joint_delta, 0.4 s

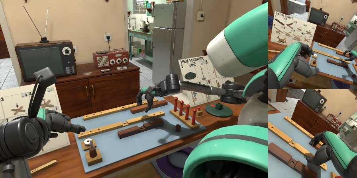R joints 62 48 -52 124 24 -89 72, 544 -155 121, 27 4 -96, 94 -24 25, 39, tips 15 20 124, 23 73 125, 6 75 125, -10 40 66, -21 39 59. L joints 29 42 27 125 85 -92 51, 440 262 286, 7 -79 -61, -100 -9 0, 49, tips 15 -15 124, 21 -79 125, 4 -80 125, -12 -79 122, -27 -81 109. Torso joints 189. Base. Camera 62 443 552, 61 -68 -40, -75 -66 -2

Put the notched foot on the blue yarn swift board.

R519423485438553359514503t500498501i500502500m500500500r500500500l500500501 L500500500502499500501498t500500500i500501500m500501500r500500500l500500500 B500500500
